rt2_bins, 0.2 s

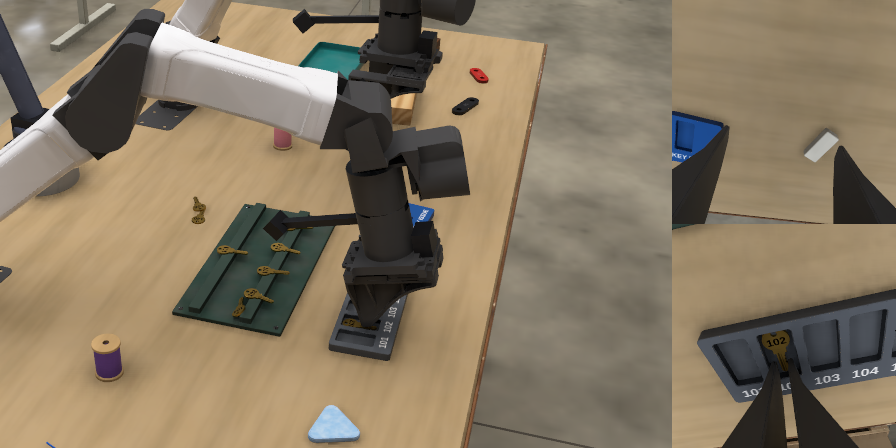R 529 -148 22, 24 3 -97, -9 100 1, 8. L 413 190 116, 2 0 -100, -3 100 0, 75. Camera 748 -953 684, -26 80 -54, 94 33 4

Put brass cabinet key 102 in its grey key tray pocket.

0 128 128 131 128 128 128 228 128 128 128 128 128 128 0
